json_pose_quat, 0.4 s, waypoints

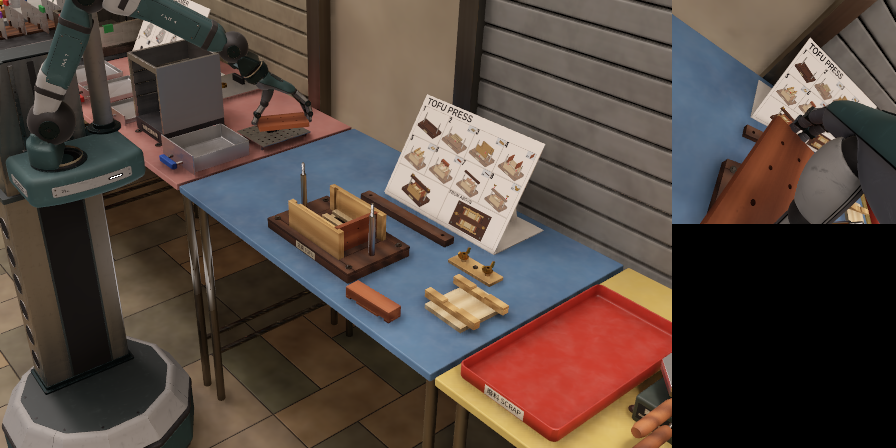R 311 514 1092, 9 -2 -100, 35 94 1, 96, tips 16 -26 116, 21 115 118, 4 114 123. Base. Camera 2016 -570 1965, -69 51 -51, 59 80 -1
{"arm": {"position": [0.311, 0.514, 1.092], "rotation": [0.044, 0.180, 0.983, -0.001], "gripper": 0.096, "thumb": [0.016, -0.026, 0.116], "index": [0.021, 0.115, 0.118], "middle": [0.004, 0.114, 0.123]}, "base": [0.000, 0.000, 0.000]}

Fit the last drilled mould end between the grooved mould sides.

{"arm": {"position": [0.311, 0.515, 1.092], "rotation": [0.043, 0.178, 0.983, -0.001], "thumb": [0.013, -0.023, 0.116], "index": [0.021, 0.108, 0.121], "middle": [0.004, 0.100, 0.126]}, "base": [-0.102, 0.000, -0.005]}
